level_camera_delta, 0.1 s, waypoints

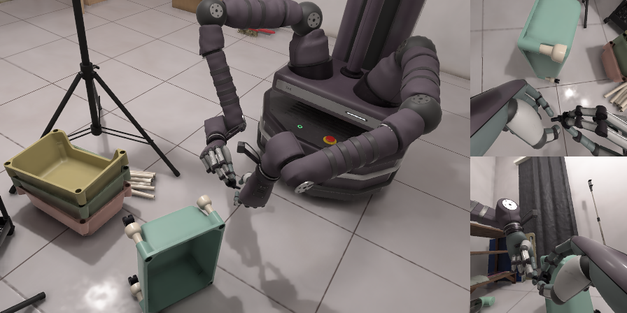R 66 749 808, 42 39 -82, -49 -67 -56, 17, tips 15 26 139, 23 58 140, 6 58 140, -9 36 57, -23 36 52. L 93 752 775, -17 66 73, 25 -69 68, 8, tips 15 -25 139, 15 -59 140, 7 -37 70, -9 -34 61, -22 -34 55. Camera 1024, 7 63 77, 99 -11 0

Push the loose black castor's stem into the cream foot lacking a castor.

R500500500500500500486t501518495i499491497m500490495r500499500l500500500 L500501501500499500511t500507500i500492500m500501508r500502508l500502507
